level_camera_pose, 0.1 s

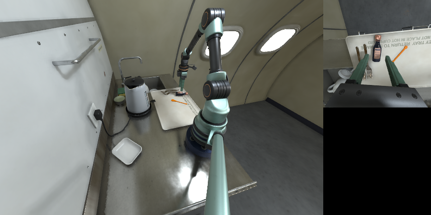R 153 434 750, 0 100 1, 7 1 -100, 50. Camera 1400, 0 65 76, 100 0 0
R538609437500600501507501400050

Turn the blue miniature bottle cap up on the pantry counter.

R538610437500600501507501400050
